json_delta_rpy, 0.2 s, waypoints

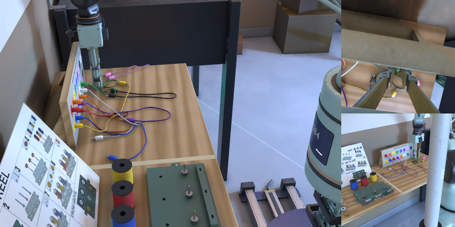R 826 -464 26, 0 0 -100, 5 -100 0, 22. Base. Camera 649 901 766, -6 -83 -56, -100 9 -2

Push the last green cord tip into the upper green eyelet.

{"arm": {"position": {"x": -0.2, "y": 0.3, "z": -0.1}, "rotation": {"roll": 0.0, "pitch": -0.1, "yaw": 0.0}, "grip": 0.00}, "base": {"forward": 0.0, "left": 0.1, "turn_left": 0.0}}
